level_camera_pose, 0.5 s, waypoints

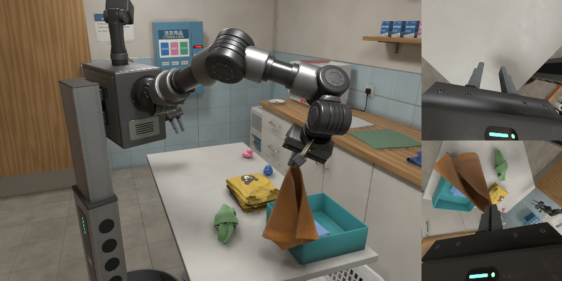R 219 364 827, -18 77 61, -91 -37 20, 3. L -179 553 1716, 39 87 -29, -62 1 -79, 35. Base. Camera 1533, -1 34 94, 100 2 0
R555591457482577561409463520003 L455638679539587471438501421035 B500500500

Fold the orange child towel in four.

R559579472507575565402493519000 L455638679538588471438501421035
